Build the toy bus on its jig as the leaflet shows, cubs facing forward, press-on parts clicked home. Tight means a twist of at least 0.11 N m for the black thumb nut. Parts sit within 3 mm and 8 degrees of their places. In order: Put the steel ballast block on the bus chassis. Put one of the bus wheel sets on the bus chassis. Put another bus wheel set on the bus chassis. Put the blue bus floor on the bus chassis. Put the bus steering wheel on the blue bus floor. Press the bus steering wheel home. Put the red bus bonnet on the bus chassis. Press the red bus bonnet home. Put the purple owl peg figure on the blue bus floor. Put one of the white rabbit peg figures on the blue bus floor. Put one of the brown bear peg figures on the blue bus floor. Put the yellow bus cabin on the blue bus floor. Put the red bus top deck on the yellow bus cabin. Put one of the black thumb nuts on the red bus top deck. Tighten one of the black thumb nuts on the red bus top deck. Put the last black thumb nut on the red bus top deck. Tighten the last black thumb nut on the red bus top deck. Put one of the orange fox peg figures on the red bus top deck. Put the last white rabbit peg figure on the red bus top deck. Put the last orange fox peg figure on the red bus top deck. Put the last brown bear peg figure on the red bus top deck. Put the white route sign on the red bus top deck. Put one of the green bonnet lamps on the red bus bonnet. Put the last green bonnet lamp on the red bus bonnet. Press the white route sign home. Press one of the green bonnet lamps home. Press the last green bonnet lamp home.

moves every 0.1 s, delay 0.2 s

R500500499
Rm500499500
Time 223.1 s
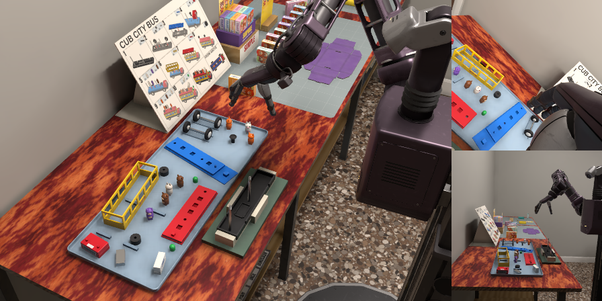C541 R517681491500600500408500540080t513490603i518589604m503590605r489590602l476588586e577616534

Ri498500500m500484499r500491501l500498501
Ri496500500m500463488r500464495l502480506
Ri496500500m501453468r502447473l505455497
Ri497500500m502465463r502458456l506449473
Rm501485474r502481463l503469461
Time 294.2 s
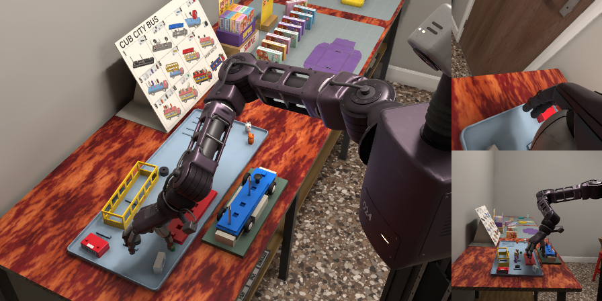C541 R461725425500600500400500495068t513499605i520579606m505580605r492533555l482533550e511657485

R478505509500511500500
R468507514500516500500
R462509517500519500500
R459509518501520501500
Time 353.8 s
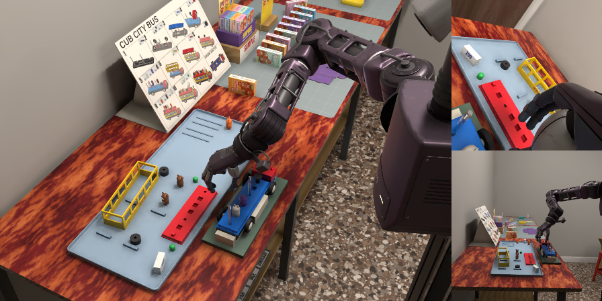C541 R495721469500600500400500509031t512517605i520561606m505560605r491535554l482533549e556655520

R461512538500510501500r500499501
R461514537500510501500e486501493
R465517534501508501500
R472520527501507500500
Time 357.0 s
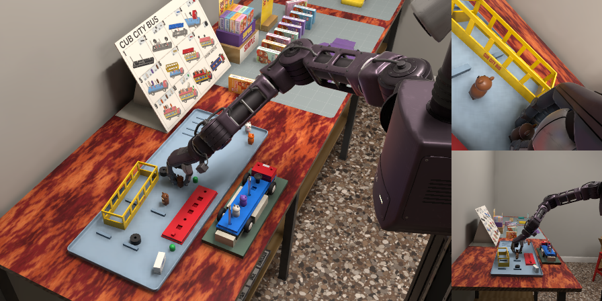C541 R472743493500600500406500533012t512526605i520551607m505551606r492534555l482533550e546664512

Rt501512498i499494499r500500497l500500498
R503494498500499500500t501510498
R506485497t501508498l500500498
R518477494500496500500m500497498r500500498l500500498
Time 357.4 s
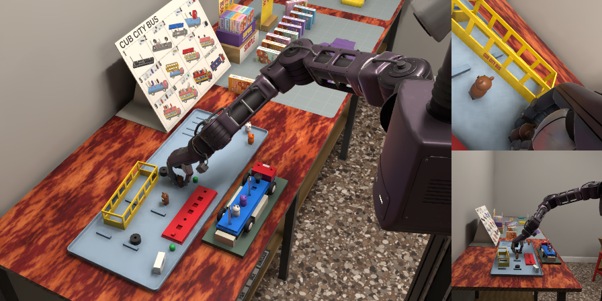C541 R472743493500600500406500533011t512527605i520551606m505551606r492534554l482533549e546664512

R535475489500492500500t502508498r500500498e526482520
R548477486500489500500l500501498e534482522
R555480483500488500500t502509498i499494498m500497499r500501498e539483521
R556482482500488500500t502510497i499493498
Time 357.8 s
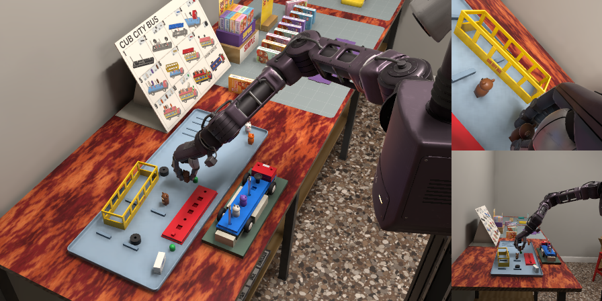C541 R481735490500600500404500526011t512527605i520551606m505551605r492534551l482533546e555658519

R557484482500488499500r500501498l500501499
R556485483500488499500
R557486483500488499500m500496498
R548494485499489499500
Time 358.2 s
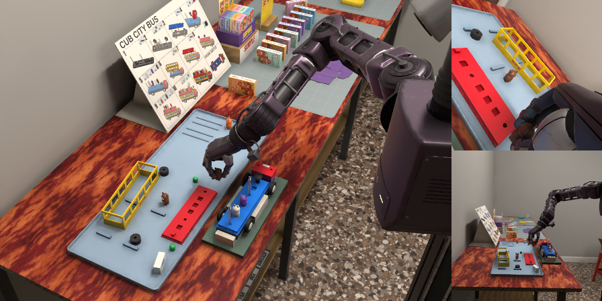C541 R500728485499600501401499513011t512527605i521551606m505551605r492535550l482534545e567654524

R532507489499492499500
R515513494
hold
R501503499
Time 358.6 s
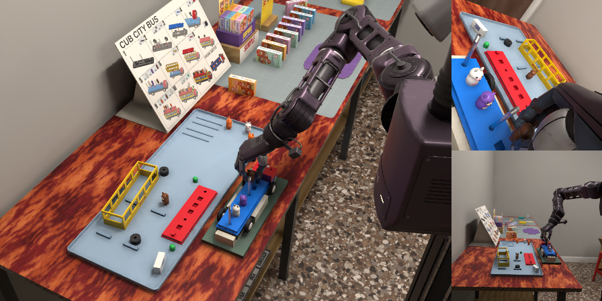C541 R519727479500600500400500498011t512527605i521550606m505551605r492535549l482535544e579651527

hold
hold
R500500499
hold
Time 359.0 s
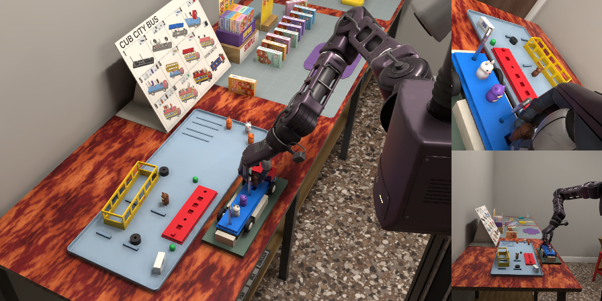C541 R520728479500600500400500498011t512527605i521550606m505550605r492535549l482535544e579651527

R499500499t503510498m500497499l501500499
hold
R499500499
hold
hold
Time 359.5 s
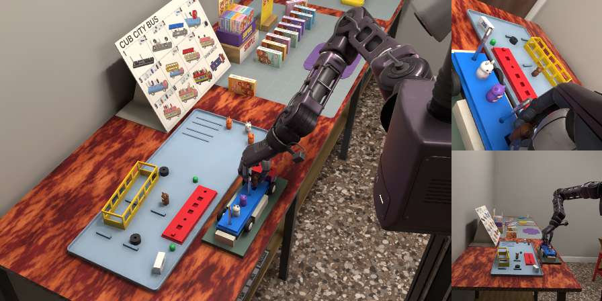C541 R519728479500600500400500498011t513527605i521550606m505551605r492535549l482535544e579651526

hold
R500501499500503500500
R500501499500507501500
R499502499500509501500
R500502499500509501500
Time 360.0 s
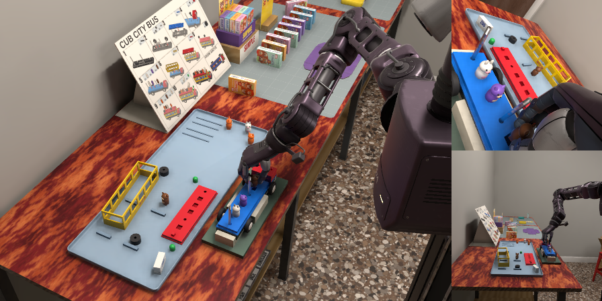C541 R519729479500600500400500500011t513527605i521550606m505551605r492535549l482535544e579651526

R500502500500508500500
R500502499500508500500
R500503499500506500500
R500504499500504500500
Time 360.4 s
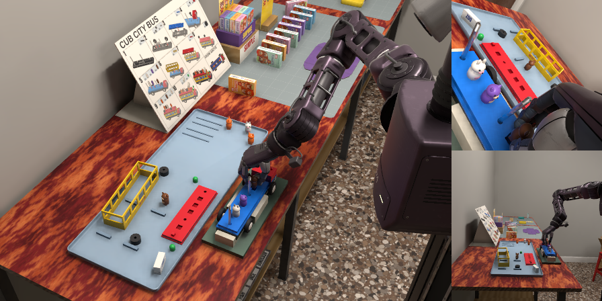C541 R519730479499600500401499514011t513527605i521550606m505551605r492535549l482535544e577654526

R500506499
R500507499
hold
hold
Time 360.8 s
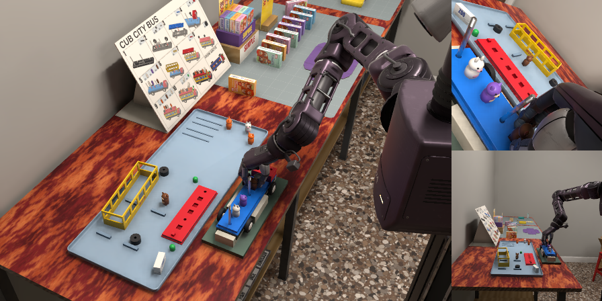C541 R519732479499600499401499517011t513527605i521550606m505551605r492535549l482535544e575655525

hold
Rt502505499i499496499m500498500
R500499499t499500500i500499500m500499500
Rt500498500i500502500m500502500
R500498499t500496500i500504500m500504500
R500492499t501491499i500512499m500511499r500500502l500500501
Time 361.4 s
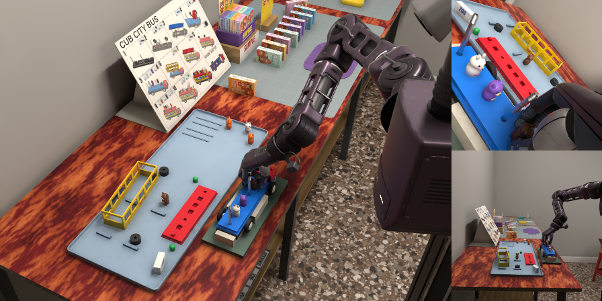C541 R519732479499600499401499517013t512526606i521551607m505551606r492535549l482535544e575655525

R499483499t500481499i499521499m500521500r500499504
R498469499t500475499i499526499m500526500r500500503l500499504
R494459499500501500500t500481499i499518499m500518500r500500503l500499503
R481456499500502500500l500500503
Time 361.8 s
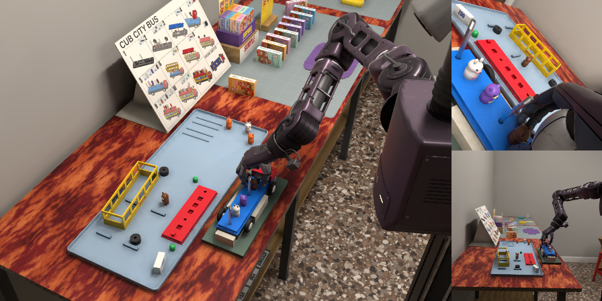C541 R519729479499600499401499517034t513516605i521563606m506563605r492535550l482535544e576654526

R465462499500502500500t500497500r500500502l500500501e483490499
R450478499500503500500l500500501
R441495500501504500500r500500501l500500501
R438507500501504500500
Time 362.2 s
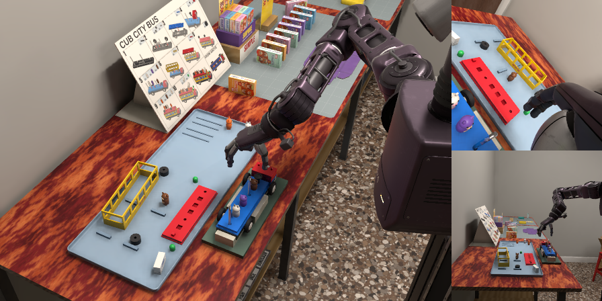C541 R510712479499600499402499519070t513498604i520581605m506580605r492535554l482534548e572649526

R439511500500504500500r500499501l500500501
R439512500500504501500e455507480
R440512500501504501500l501499501
R438512500501504501500
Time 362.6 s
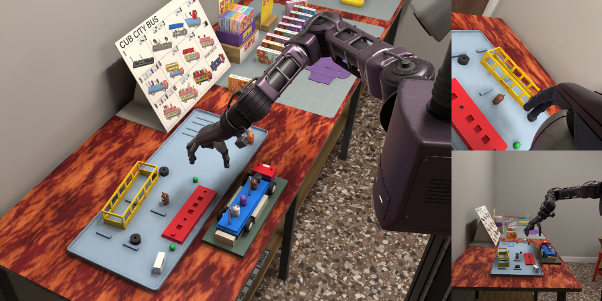C541 R486714480500600499403500525070t512498605i520581605m506580605r492534555l482534549e554653519

R439513499501504500500
R439513500500505500500
R441514500501504501500
R449515500501504501500
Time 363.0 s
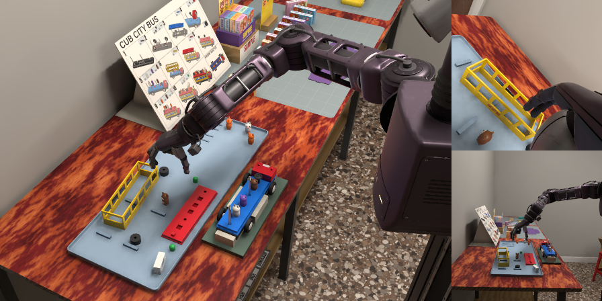C541 R465718480500600500404500529070t512498605i520581605m506580605r492534555l482533550e541655511

R459515500501503501500e471510462
R477511500
hold
hold
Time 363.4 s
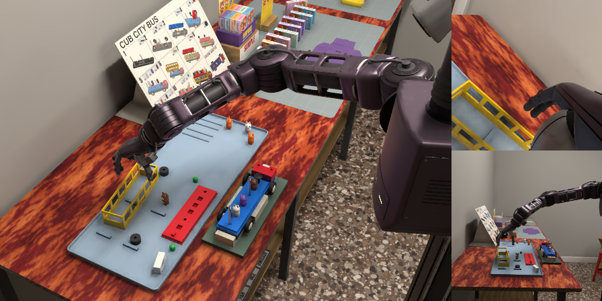C541 R442725480501600500406501535070t512498605i520581605m506580605r492534555l483533550e525660493

hold
hold
R500500499
R500502499
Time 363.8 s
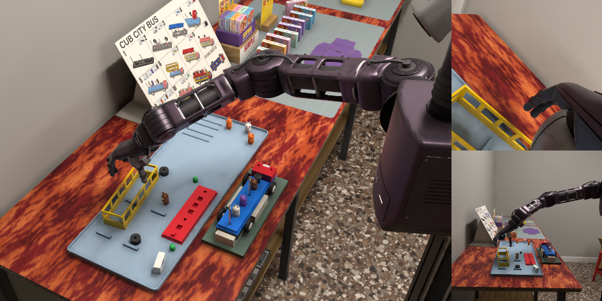C541 R442725480500600500406500535070t512498605i520581605m506580605r492534555l483533550e525660493

R500512499
R501523499
R501526499
R501521499
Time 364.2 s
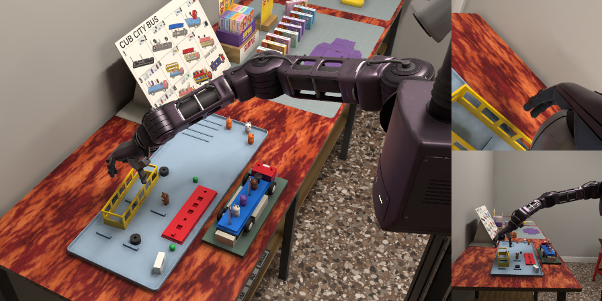C541 R442728480500600500406500535070t512498605i520581605m506580605r492534555l483533550e525663491

R501510499
R501503499
hold
hold
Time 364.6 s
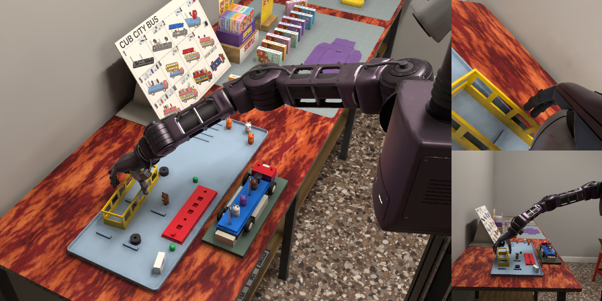C541 R442736480500600500406500535070t512498605i520581605m506580605r492534555l483533550e524666489

hold
hold
hold
R502498499
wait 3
Rt500504500i500494500m500495500
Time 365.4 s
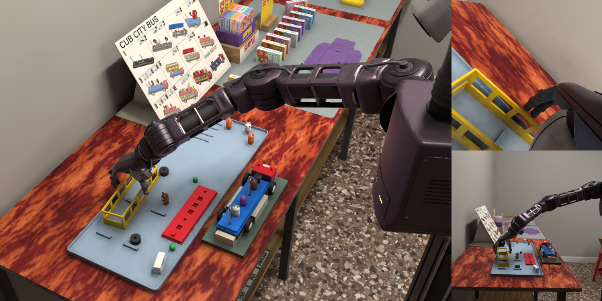C541 R442735480500600500406500535070t512498605i520581605m506580605r492534555l483533550e525666489

hold
Ri500494500m500495500
Rt500503500i500494500m500495500
Rt500503500i500494500m500495500
Rt500503500i500495500m500495500
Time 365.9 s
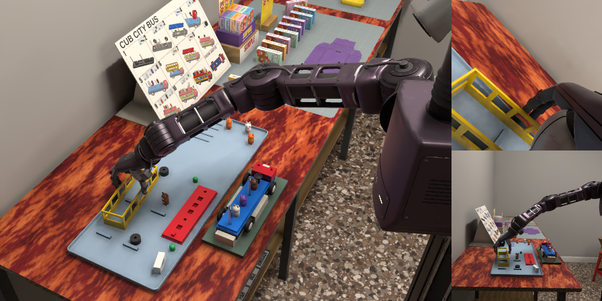C541 R442735480500600500406500535059t513502605i520573605m506574605r492534555l483533550e525666489

Rt500499500i500499500m500495500
Rt500500499m500499500
Rt500509500i500496500m500497499r500500499
Rt501518500i500492500m500495499r500500497l500500498
R501497499t501522499i499490499m500491498
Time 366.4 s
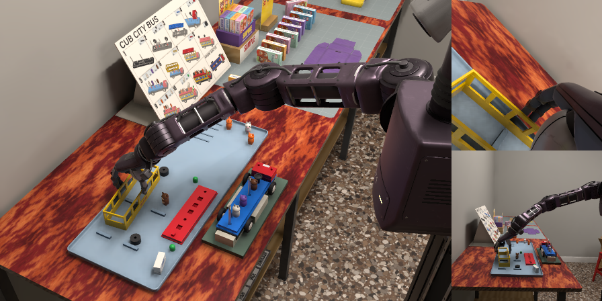C541 R442735480500600500406500535056t513502604i520571605m506570605r492534555l483533550e525666489

R502487499t501520499i499490499l500500498
R504475499501497500500t501521498i499488499m499489498r500500498l500500498
R512462497500486500500m499490498r500500498e511475528
R522455495500474500500r500500498l501500498
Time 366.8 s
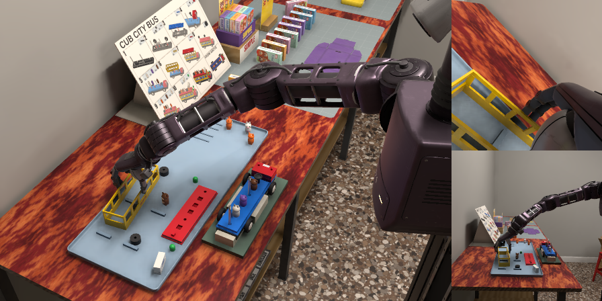C541 R442734480500600500406500535053t513504605i520570605m506570605r492534553l482533548e525665490

R531459494500464500500
R535470493500459499500r500500498l500501498
R536480492500457499500
R535484491499457499500
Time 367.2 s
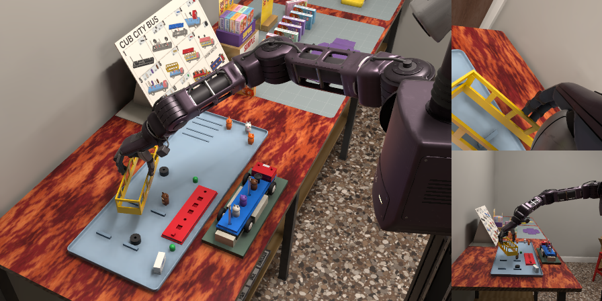C541 R451717478499600501400499499053t513504605i520570605m505570605r492533550l483533545e535653506

R536486492499457500500r500501499l500501499
R536487492499457500500
R536489492500456499500
R535488492500456499500r499501499l500500499
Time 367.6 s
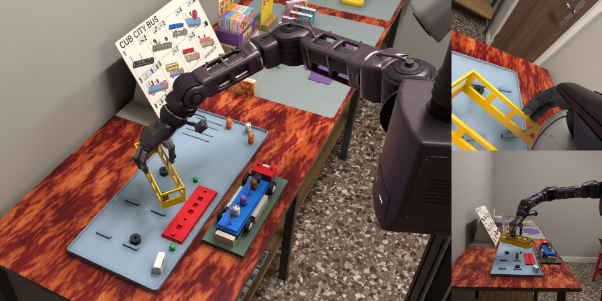C541 R464711476499600501417500444053t513504605i520570605m505570605r492534549l482535544e544651514

R536488491499456499500
R536488492499457499500e502497502
R536488492500457499500
R536488492500456499500t500521498r500501499
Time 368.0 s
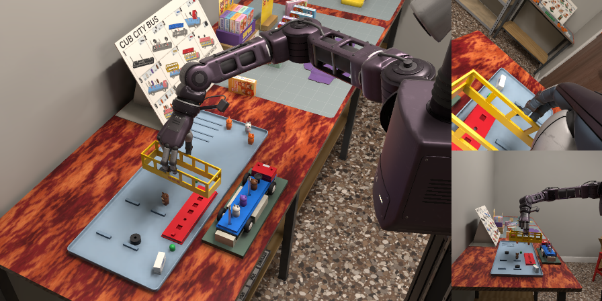C541 R476707474500600501455501411053t513504605i520570605m505570605r491535548l482535543e546652515

R536489492500456499500e495492498
R535489492500456499500e492483497
R535489492500456499500e490473496
R536490491500456499500
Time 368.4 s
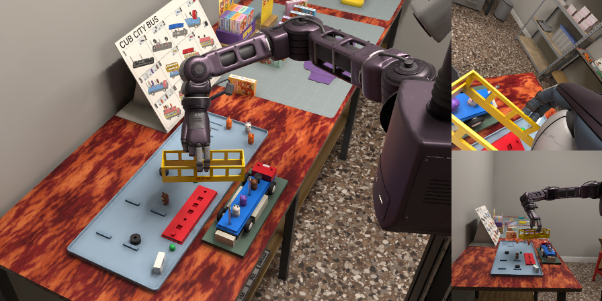C541 R492703471500600501518501402053t512504605i520570605m505570605r491536547l482535543e545648515

R537493492500456499500
R535500492500458499500e485461487
R529516494500465499500e485477487
R522533495500474499500e486499489
